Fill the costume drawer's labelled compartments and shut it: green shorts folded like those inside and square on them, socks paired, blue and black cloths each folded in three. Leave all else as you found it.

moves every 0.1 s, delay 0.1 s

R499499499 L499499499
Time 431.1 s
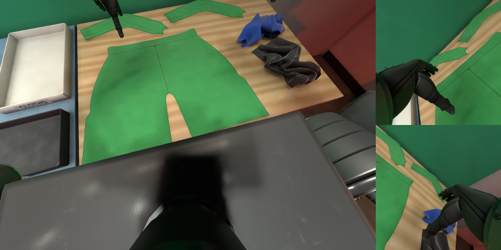C571 R549547362500600500474500597081t513490603i518589604m503590605r489590602l476588586e612519292 L448565355500600500526500403080t513510603i518411604m503410605r489410602l476412586e401512277 E486571

E509498
E532492
E564483
E597474
E623467
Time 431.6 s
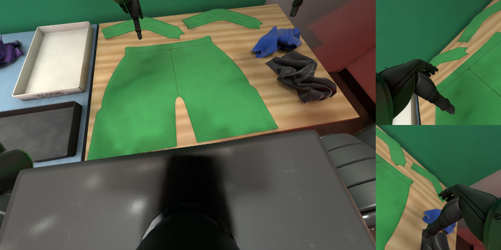C568 R569548352500600500490500600081t513490603i518589604m503590605r489590602l476588586e620519272 L467566361500600500510500400080t513510603i518411604m503410605r489410602l476412586e408513292 E495568

E637463
E638463
L499500499 E625467
R499499499 E600473
E565483
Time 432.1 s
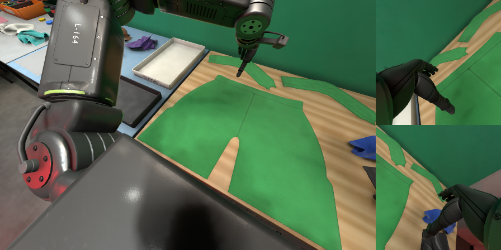C557 R627551277500600500557500582081t513490603i518589604m503590605r489590602l476588586e615522184 L556569350500600500443500418080t513510603i518411604m503410605r489410602l476412586e467516336 E535558

hold
hold
hold
hold
hold
hold
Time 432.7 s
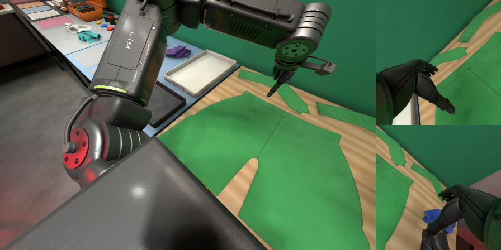C555 R633551255500600500570500572081t513490603i518589604m503590605r489590602l476588586e605523165 L575570338500600500430500428080t513510603i518411604m503410605r489410602l476412586e484517339 E545555

hold
E512494
E538481
E571465
E600451
E616443
E614444
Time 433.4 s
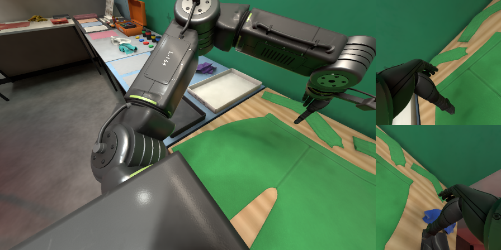C548 R635554221500600500585500552081t513490603i518589604m503590605r489590602l476588586e585525140 L598572316500600500415500448080t513510603i518411604m503410605r489410602l476412586e511519339 E559548

E594454
E560471
hold
hold
hold
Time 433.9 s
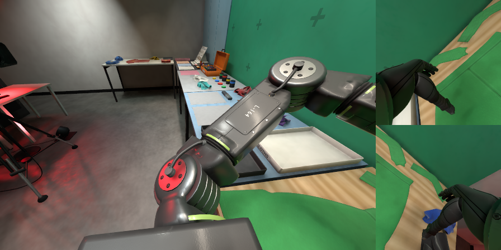C535 R617558161500600500599500510081t513490603i518589604m503590605r489590602l476588586e537529110 L626576263500600500401500490080t513510603i518411604m503410605r489410602l476412586e557523322 E585536

hold
hold
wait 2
E492500
E477500
E455500
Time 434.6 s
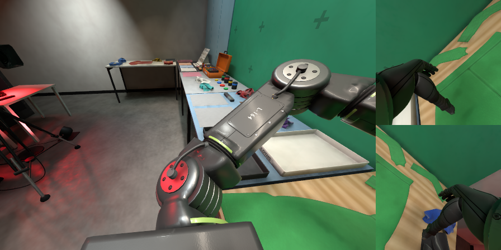C535 R616558161500600500600500510081t513490603i518589604m503590605r489590602l476588586e536530110 L626576262500600500400500491080t513510603i518411604m503410605r489410602l476412586e557524321 E585535

E432500
E409500
E388500
E369500
E352500
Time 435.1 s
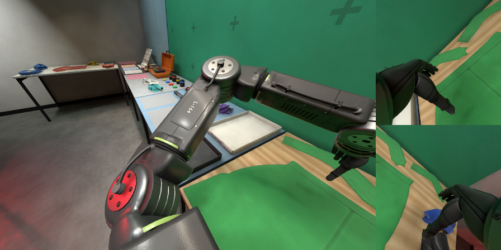C535 R634558216500600500586500551081t513490603i518589604m503590605r489590602l476588586e583530136 L600576312500600500414500449080t513510603i518411604m503410605r489410602l476412586e513524336 E560535

E338500
E328500
E321500
L499499499 E317500
E317500
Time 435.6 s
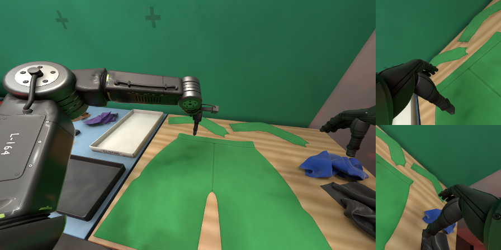C535 R593558326500600500513500599081t513490603i518589604m503590605r489590602l476588586e625529237 L497576358500600500487500401080t513510603i518411604m503410605r489410602l476412586e424524304 E508535

E321500
E328500
E339500
E352500
E369500
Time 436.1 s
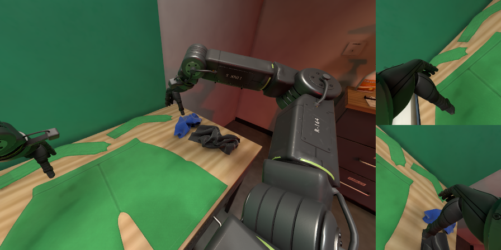C535 R476558360500600500427500568081t513490603i518589604m503590605r489590602l476588586e567530334 L394576300500600500573500431080t513510603i518411604m503410605r489410602l476412586e395523210 E454535

E389500
E410500
E433500
E458500
hold
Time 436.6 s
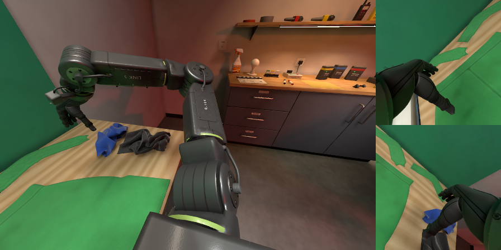C535 R412558329500600500402500521081t513490603i518589604m503590605r489590602l476588586e504530352 L372576235500600500598500479080t513510603i518411604m503410605r489410602l476412586e419524158 E423535

hold
hold
hold
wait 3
E496490
E488469
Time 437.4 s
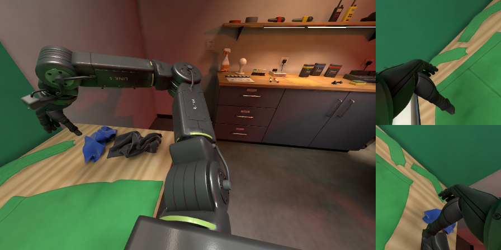C535 R407558324500600500401500517081t513490603i518589604m503590605r489590602l476588586e498530352 L372576229500600500599500483080t513510603i518411604m503410605r489410602l476412586e423524154 E420535

E479447
E476440
E482455
hold
hold
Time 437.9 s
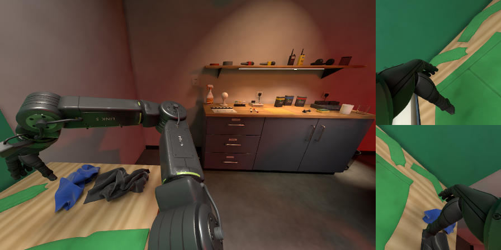C521 R399563314500600500400500507081t513490603i518589604m503590605r489590602l476588586e486535350 L373582216500600500600500492080t513510603i518411604m503410605r489410602l476412586e430529146 E415521

hold
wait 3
E500501
E500515
E500544
E500578
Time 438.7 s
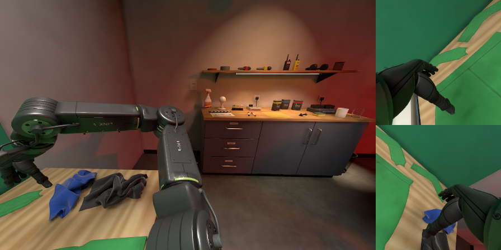C521 R398564313500600500400500507081t513490603i518589604m503590605r489590602l476588586e485535350 L373582215500600500600500493080t513510603i518411604m503410605r489410602l476412586e431529145 E414521

E500607
E500623
E500621
E500602
E500568
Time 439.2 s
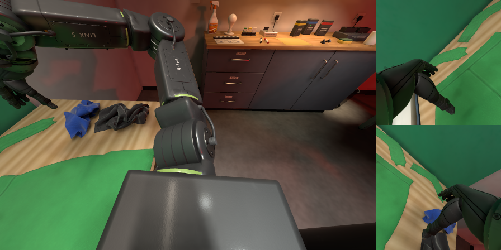C551 R398552317500600500400500506081t513490603i518589604m503590605r489590602l476588586e485524354 L373571218500600500600500494080t513510603i518411604m503410605r489410602l476412586e431518149 E414551

hold
hold
hold
hold
hold
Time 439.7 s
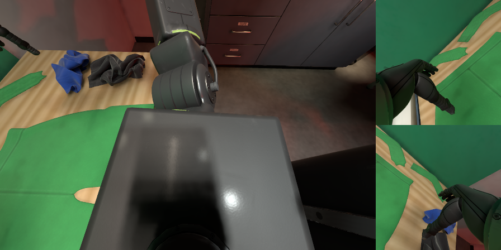C565 R398549320500600500400500506081t513490603i518589604m503590605r489590602l476588586e484520358 L373567222500600500600500494080t513510603i518411604m503410605r489410602l476412586e431514153 E414565

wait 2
B497500500
B490500500
B480500500
B470500500
B461500500
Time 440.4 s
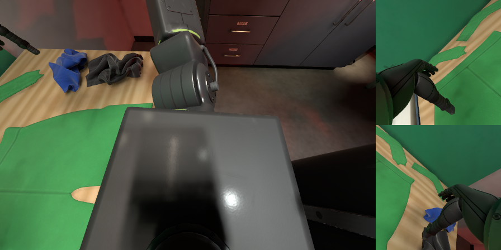C565 R398549320501600500400501506081t513490603i518589604m503590605r489590602l476588586e486520358 L373567222501600500600499494080t513510603i518411604m503410605r489410602l476412586e433514153 E414565

B453500500
B447500500
B441500500
B437500500
B434500500
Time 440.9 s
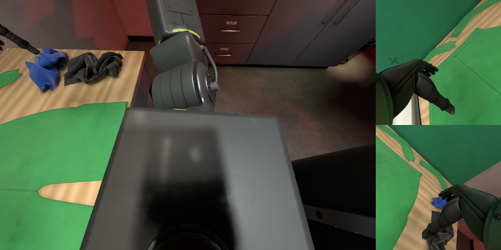C565 R398549320500600500400500506081t513490603i518589604m503590605r489590602l476588586e485520358 L373567222500600500600500494080t513510603i518411604m503410605r489410602l476412586e432514153 E414565

B432500500
B431500500
B433500500
B435500500
B439500500
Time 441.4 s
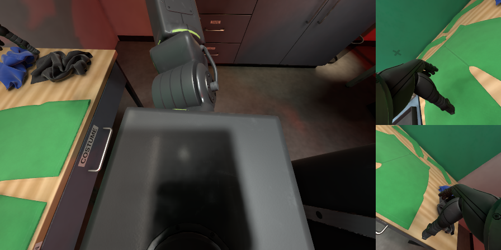C565 R398548320500600500400500506081t513490603i518589604m503590605r489590602l476588586e488520358 L373567222500600500600500494080t513510603i518411604m503410605r489410602l476412586e435514152 E414565

B444500500
B451500500
B458500500
B466500500
B475500500
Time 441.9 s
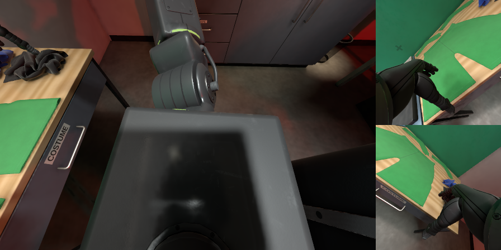C565 R397548320500600500400500506081t513490603i518589604m503590605r489590602l476588586e483520358 L372566222500600500600500494080t513510603i518411604m503410605r489410602l476412586e430514153 E414565

B485500500
B494500500
hold
hold
hold
